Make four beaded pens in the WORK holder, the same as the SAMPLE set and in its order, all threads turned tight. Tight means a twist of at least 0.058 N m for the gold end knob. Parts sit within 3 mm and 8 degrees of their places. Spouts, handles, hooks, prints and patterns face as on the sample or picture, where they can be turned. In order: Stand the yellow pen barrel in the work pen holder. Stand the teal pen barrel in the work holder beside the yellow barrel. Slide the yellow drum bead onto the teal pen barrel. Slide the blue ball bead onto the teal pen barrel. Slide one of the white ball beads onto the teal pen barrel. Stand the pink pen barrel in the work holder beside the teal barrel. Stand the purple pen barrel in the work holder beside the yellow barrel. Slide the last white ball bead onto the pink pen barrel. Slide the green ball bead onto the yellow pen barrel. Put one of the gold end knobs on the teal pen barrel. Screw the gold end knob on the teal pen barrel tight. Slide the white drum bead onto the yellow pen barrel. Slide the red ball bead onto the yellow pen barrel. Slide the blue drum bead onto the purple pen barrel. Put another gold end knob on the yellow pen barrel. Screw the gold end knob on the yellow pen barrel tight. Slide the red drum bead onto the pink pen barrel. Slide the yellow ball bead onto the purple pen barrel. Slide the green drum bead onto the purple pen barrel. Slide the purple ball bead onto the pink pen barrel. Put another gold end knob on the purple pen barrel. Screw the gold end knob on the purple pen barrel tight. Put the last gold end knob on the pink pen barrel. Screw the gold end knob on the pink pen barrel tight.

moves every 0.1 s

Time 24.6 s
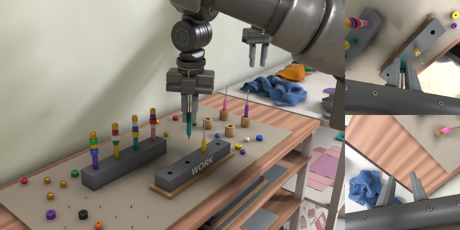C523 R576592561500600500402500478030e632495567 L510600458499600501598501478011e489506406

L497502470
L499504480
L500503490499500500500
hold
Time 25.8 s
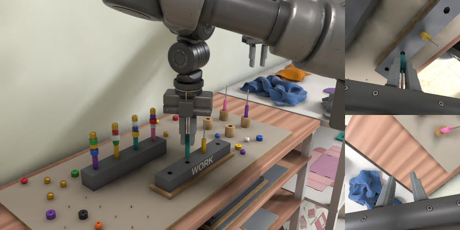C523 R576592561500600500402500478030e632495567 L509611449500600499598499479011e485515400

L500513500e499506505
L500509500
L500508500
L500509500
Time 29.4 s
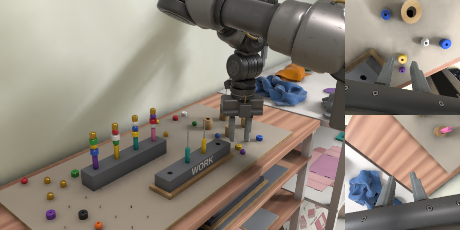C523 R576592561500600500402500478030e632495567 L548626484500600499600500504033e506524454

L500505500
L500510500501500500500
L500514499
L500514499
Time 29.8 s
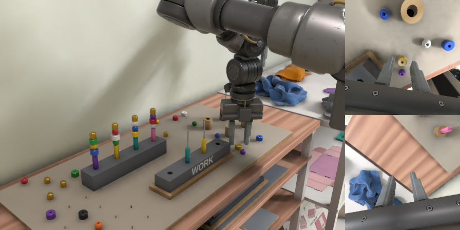C523 R576592561500600500402500478030e632495567 L548629484500600500600500504033e506527455

L500510500
L501506500
hold
hold
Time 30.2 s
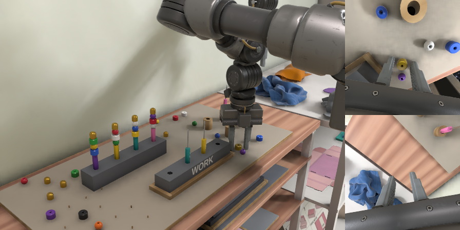C523 R576592561500600500402500478030e632495567 L548633484500600500600500504033e506530455

L499500500500500500482
hold
L500500500
hold
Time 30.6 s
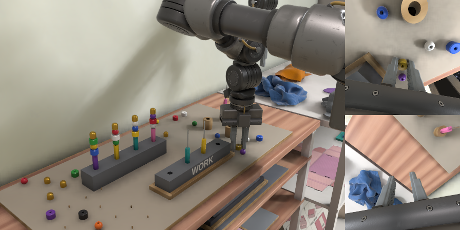C523 R576592561500600500402500478030e632495567 L548633484500600500600500504019e506530455

hold
hold
L500498500500500500494
L500489499500501501500
L500479498500502501500
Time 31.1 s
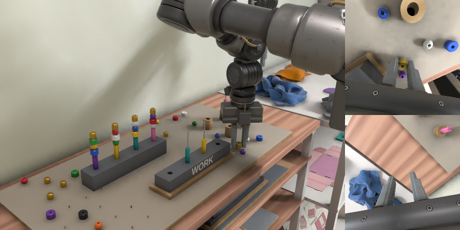C523 R576592561500600500402500478030e632495567 L548630484500600500600500503019e506529455

L498468493500504500500
L496460486500506500500e493464481
L492459476500507500500e491461473
L487461468500507500500e488464464
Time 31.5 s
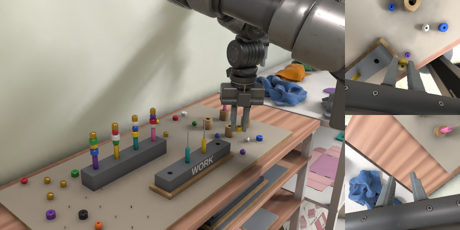C523 R576592561500600500402500478030e632495567 L545613477499600501600501494019e503515448

L481465464499507499500e484470455
L476469462499507500500e483474449
L470473463499507500500e484479444
L466476464499508500500e485484440
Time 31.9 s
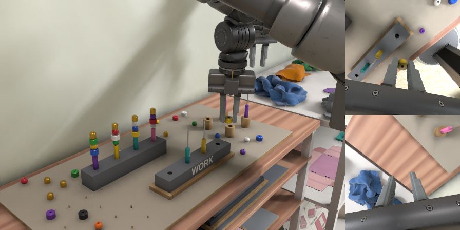C523 R576592561500600500402500478030e632495567 L534600461500600501599500483019e496503426

L462479467500508500500e487490438
L459483471500507500500e491495442
L458487477499506500500
L462490483499505500500
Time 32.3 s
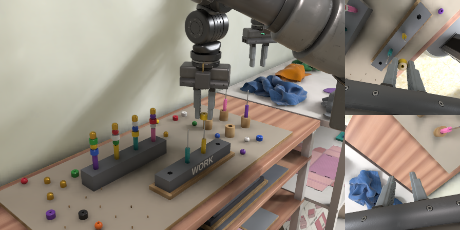C523 R576592561500600500402500478030e632495567 L516593450501600500596499473019e491501401

L470496489500504501500
L480501495500503501500
L490502498
hold
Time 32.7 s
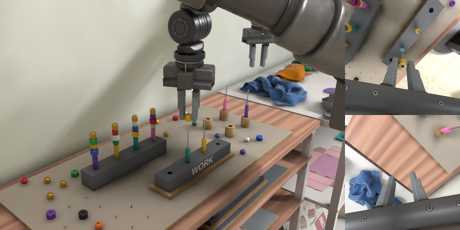C523 R576592561500600500402500478030e632495567 L509593448500600500595500470019e489503394

L500500500
hold
L500501500
L500508501
L501514501
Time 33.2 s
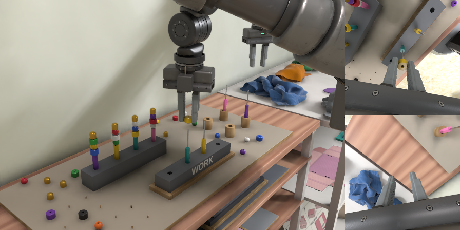C523 R576592561500600500402500478030e632495567 L509595449500600500595500470019e489504395

L501513500
L500509500500501500500
L500507500
L500508500
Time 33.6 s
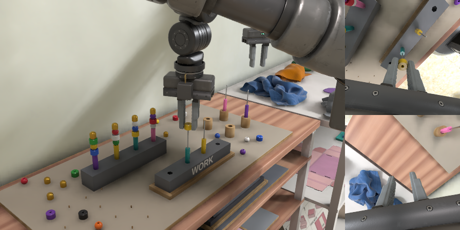C523 R576592561500600500402500478030e632495567 L509600449500600500595500469019e488507396

L500511500
L500515500
L500518500e497508506
L500518499
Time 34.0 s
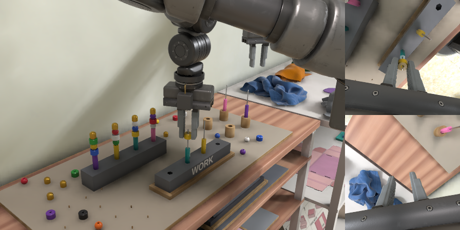C523 R576592561500600500402500478030e632495567 L509606449500600500595500469019e487510398

L500517500
L500516500
L500511500
L500505500500500500510
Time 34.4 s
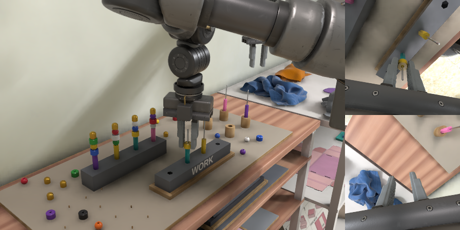C523 R576592561500600500402500478030e632495567 L509612449500600500595500469019e485515400

hold
L501500500
hold
L500498500
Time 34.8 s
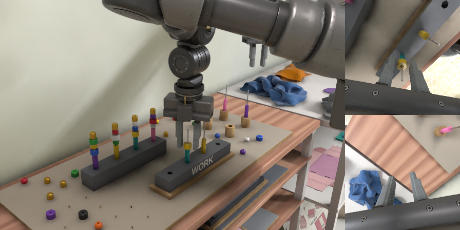C523 R576592561500600500402500478030e632495567 L509612449500600500595500469029e485515400

L500489500
L501478500500501500500
L501466502500505500500
L503459506500509500500
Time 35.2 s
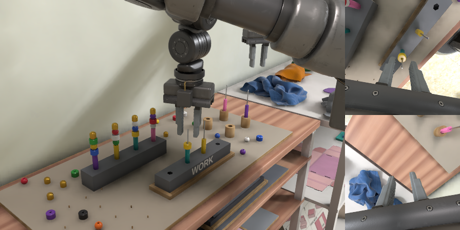C523 R576592561500600500402500478030e632495567 L509601449500600500594500465029e487509398

L509464520500512500500e512472514
L516477534499513500500e512477535
L520495544499513500500
L521511547500513500500
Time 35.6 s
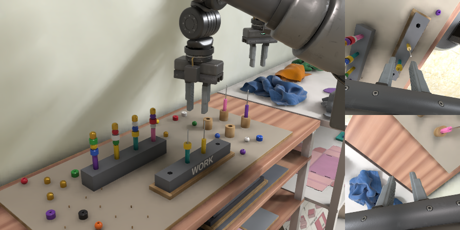C523 R576592561500600500402500478030e632495567 L516594464500600499585500447029e492501410

L521521547500514500500
L519526544500513500500
L519529542501513500500e513519551
L519531542501513500500e515521548
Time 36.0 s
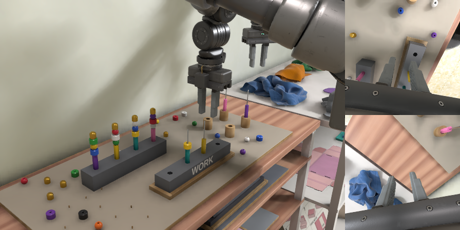C523 R576592561500600500402500478030e632495567 L525605483500600499573500432029e497507433

L519533541501514500500e517523546
L518534539501513500500
L515532534501512500500
L512530529501510500500
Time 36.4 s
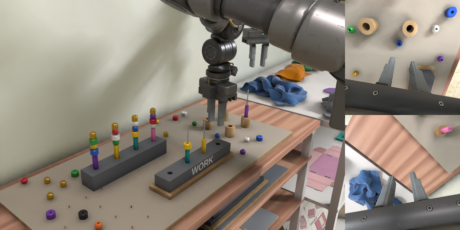C523 R576592561500600500402500478030e632495567 L533619498500600499559499419029e505518451

L509524521501508500500
L506517513500506500500
L503509506
hold
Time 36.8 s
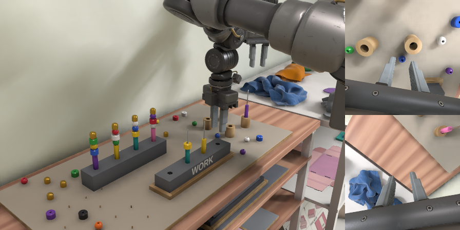C523 R576592561500600500402500478030e632495567 L536626503500600499553499415029e510524458

hold
hold
hold
L499505500501500501500
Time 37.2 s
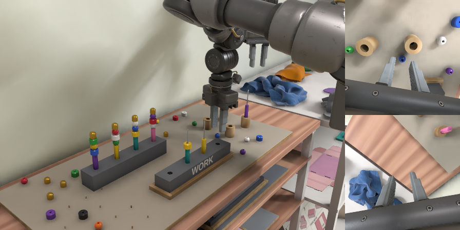C523 R576592561500600500402500478030e632495567 L536626503500600500553500415029e509524458

L498510499
L499514499
L499513500
L500510500
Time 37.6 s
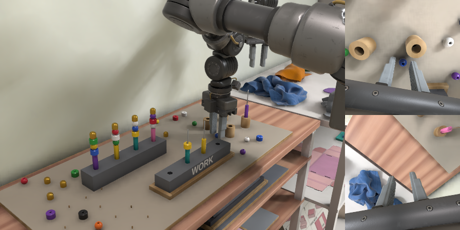C523 R576592561500600500402500478030e632495567 L535631503499600500553501415029e509528459

L500506500
hold
hold
L500500500500500500481
hold
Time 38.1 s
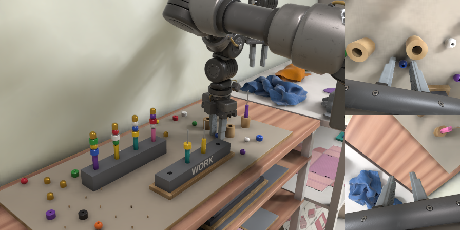C523 R576592561500600500402500478030e632495567 L535632503499600500553501415029e509529459

hold
hold
hold
hold
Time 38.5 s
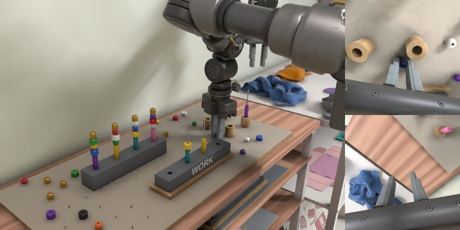C523 R576592561500600500402500478030e632495567 L535633503499600500553501415015e509529459

L500498500500500500495
L500489499500499500500
L497479497e497482493
L489471490500498500500e492475485
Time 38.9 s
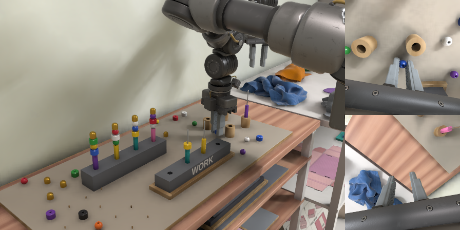C523 R576592561500600500402500478030e632495567 L535628503499600500554501416015e509526458

L480466483500497500500e486472475
L473466474500496499500e481473465
L470468466500496499500e479474458
L470470461500497500500
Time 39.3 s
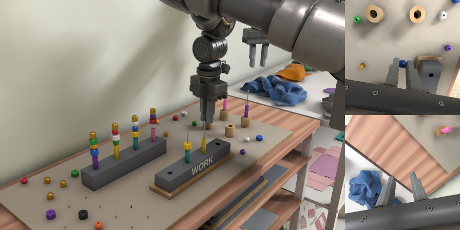C523 R576592561500600500402500478030e632495567 L524614493500600501558501419015e501514444

L473473459500497500500
L477475456499496500500
L480476453499496500500
L484478451499496500500e491482447
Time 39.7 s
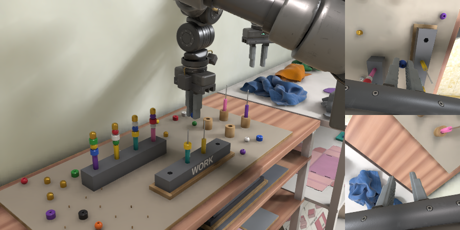C523 R576592561500600500402500478030e632495567 L513603474500600501562501422015e493506422

L487479449500496500500e495483446
L493483452500497500500
L497487458499497500500
L499494468
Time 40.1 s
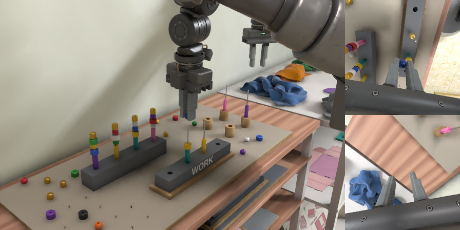C523 R576592561500600500402500478030e632495567 L509595454500600501566501425015e490501400

L501499479499499500500
L501501489
hold
hold
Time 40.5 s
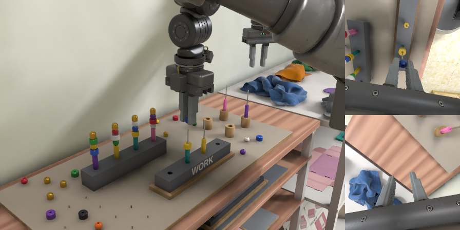C523 R576592561500600500402500478030e632495567 L509595448500600500567501426015e490502395

hold
L500504501
L500508501
L500509501
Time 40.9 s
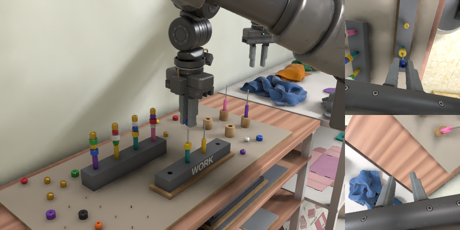C523 R576592561500600500402500478030e632495567 L509597449500600500567500426015e489503396

L500507501
L500507500
L501508500
L501511500
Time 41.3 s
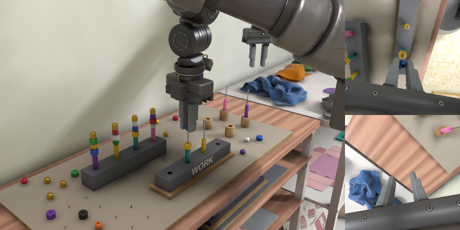C523 R576592561500600500402500478030e632495567 L509601449500600500567501426015e488505397

L500515500
L500518500
L500517500
L500512500
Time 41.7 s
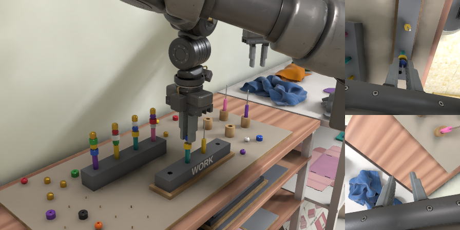C523 R576592561500600500402500478030e632495567 L509608449500600500567500426015e487510399

L500505500500499500511
hold
hold
hold
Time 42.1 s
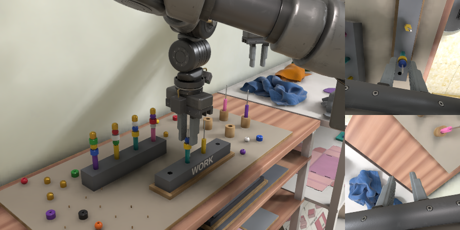C523 R576592561500600500402500478030e632495567 L509608449500600500568500426026e486511399

L500498500
L500490500e503490497
L501480501500500500504e506483497
L507471507e508478502
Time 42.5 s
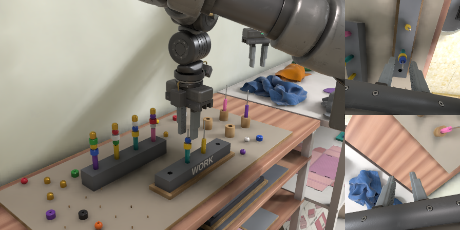C523 R576592561500600500402500478030e632495567 L509603449500600500568500426030e488507399

L515468515e510476512
L526480526e510482530
L534494536e511490547
L537506540e512498556
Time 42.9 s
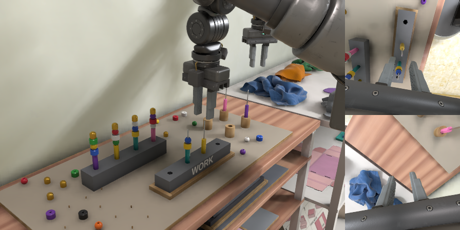C523 R576592561500600500402500478030e632495567 L521596461499600500567500426030e492500410

L536512540e513504556
L535517538e514510555
L535520537e515514553
L534522536e519516552
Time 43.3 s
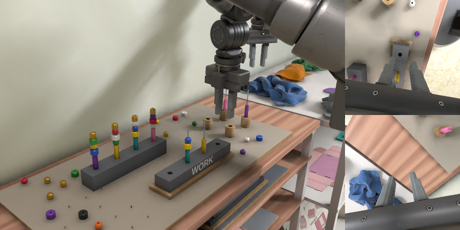C523 R576592561500600500402500478030e632495567 L537604477500600500568500426030e500503435

L534524536
L533527535
L531529533
L526530529
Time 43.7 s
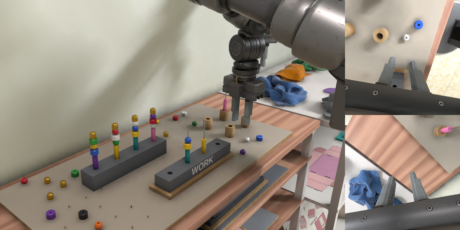C523 R576592561500600500402500478030e632495567 L551616491500600500567500426030e510513455

L521528523
L514524515e513519519
L507518507e508513511
L503510503e502507504
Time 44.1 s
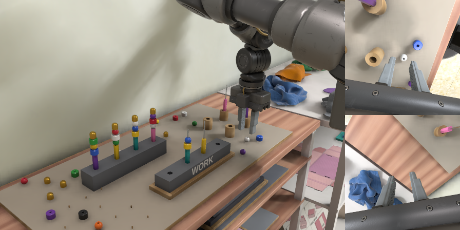C523 R576592561500600500402500478030e632495567 L557625497500600500568500426030e517522464

Le500503501
hold
hold
L500506498
L500512497
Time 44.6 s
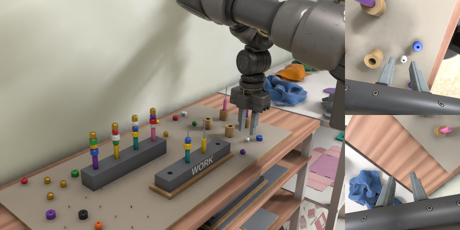C523 R576592561500600500402500478030e632495567 L557626497500600500568500426030e517523465

L500514498
L500514499
L500511499
L500506500
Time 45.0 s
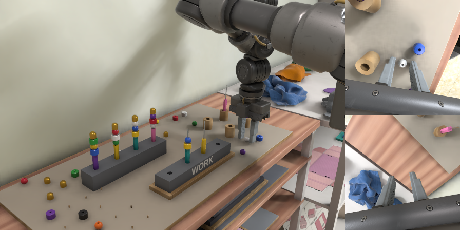C523 R576592561500600500402500478030e632495567 L557632496500600500567500426030e516528465

hold
hold
L500500500500500500481
hold
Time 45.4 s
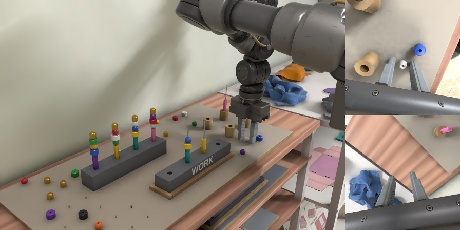C523 R576592561500600500402500478030e632495567 L557633496500600500567500426023e517529465

hold
hold
R500500500500501500495 L500498499
R503499500500504500500 L500490499500500500494
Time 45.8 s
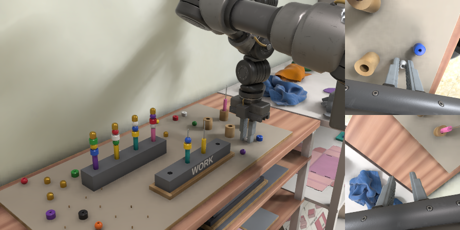C523 R576592561500600500402500480027e632495567 L557632496500600500567500426015e516529465

R506499501500507500500 L498479498500500500504
R510498502500511500500 L494469493e494472488
R512498503501514500500 L488463486e489466480
R514498503501516500500e515506509 L481461479e483466471
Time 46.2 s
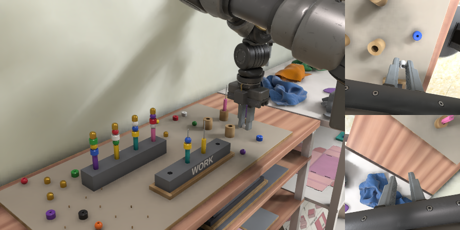C523 R581592562500600500400500497025e636495569 L553618492500600501567501426015e514518460

R515498503500517500500e517510512 L474463473e479469463
R516499503500518500500e517508510 L471467469e477472458
R515499504500518500500 L469470467e478475454
R515498503500517500500 L468474466e480478452
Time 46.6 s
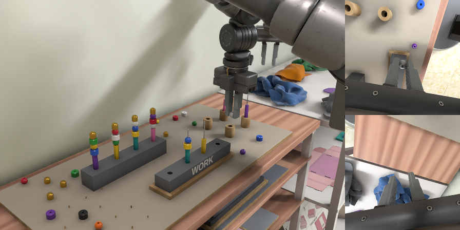C523 R587591563500600500403500523025e644498573 L540604479500600501567501426015e504506443

R516498503500518500500 L466476464
R516499503500518500500 L466478463
R515500503500518499500 L465480463
R515500504500518499500 L464483463
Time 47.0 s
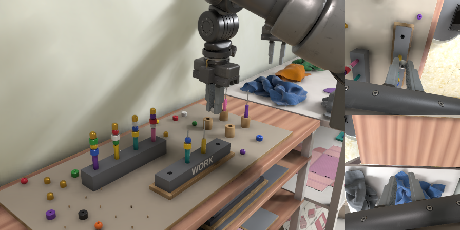C523 R594591564500600500413500549025e650499574 L524595464500600501567500426015e495499420

R515500504500518500500 L465487462e491494445
R514501503500516500500 L467492464e494498450
R513502502500514500500 L472498470e494504459
R509503502500511500500 L480505479e495508474
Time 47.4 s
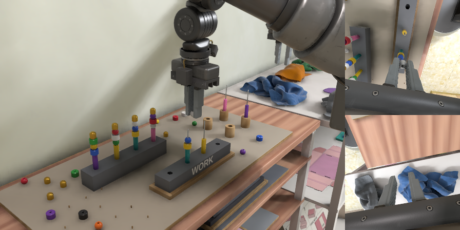C523 R600591565500600500426500567025e656501576 L511593450500600501567500426015e491499398

R505504502500507500500 L488510488e495509487
L494508495e497505496
R500501501500501500500
R500500500 L501500500500500500500
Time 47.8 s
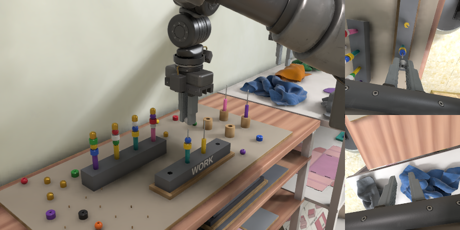C523 R601592566500600500429500571025e657502576 L508595448500600500567500426015e490502395

L501500500
hold
L500504502
L501508503
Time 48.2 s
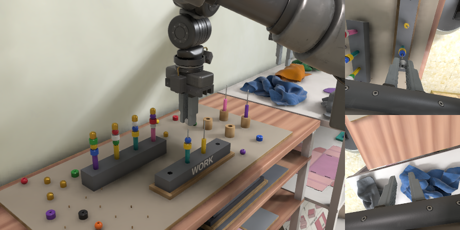C523 R601592566500600500429500571025e657502576 L509596449500600500567500426015e490502396

L501509502
L501507500
L501506500
L500507500
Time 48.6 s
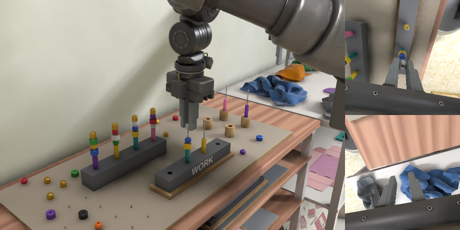C523 R601592566500600500429500571025e657502576 L509600449500600500567500426015e489504397

L500508500
L500509499
L500510499
L500510499
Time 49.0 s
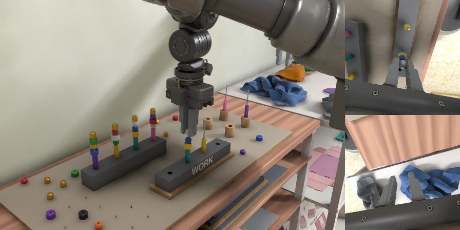C523 R601592566500600500429500571025e657502576 L509604449500600500567500426015e488507398

L500507500
L500503500500500500511
L500501500
hold
